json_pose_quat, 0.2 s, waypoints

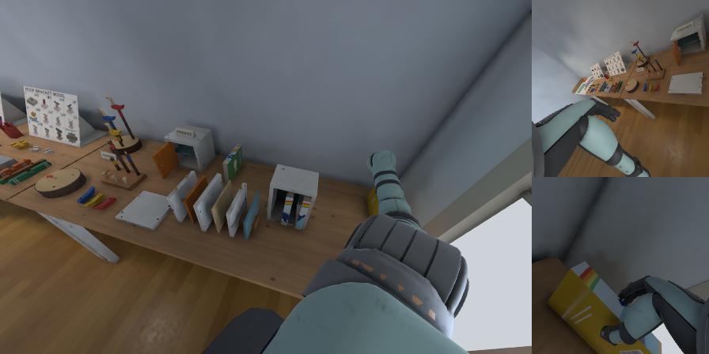R 66 -802 877, 0 0 -100, -87 -49 0, 41, tips 13 12 104, 18 65 105, 4 66 105. L 484 282 1242, 0 0 -100, -100 0 0, 81, tips 13 10 103, 18 -89 104, 3 -90 105. Base. Head -45 40. Camera 90 -62 1431, 50 -54 -68, -70 -71 5
{"right": {"position": [0.066, -0.802, 0.877], "rotation": [0.000, -0.864, 0.504, 0.001], "gripper": 0.041, "thumb": [0.013, 0.012, 0.104], "index": [0.018, 0.065, 0.105], "middle": [0.004, 0.066, 0.105]}, "left": {"position": [0.484, 0.282, 1.242], "rotation": [0.001, 0.707, -0.707, -0.001], "gripper": 0.081, "thumb": [0.013, 0.010, 0.103], "index": [0.018, -0.089, 0.104], "middle": [0.003, -0.090, 0.105]}, "base": [0.000, 0.000, 0.000], "head": [-0.785, 0.692]}

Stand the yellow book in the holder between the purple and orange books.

{"right": {"position": [0.064, -0.802, 0.851], "gripper": 0.033, "thumb": [0.013, 0.016, 0.104], "index": [0.018, 0.060, 0.105], "middle": [0.004, 0.061, 0.105]}}
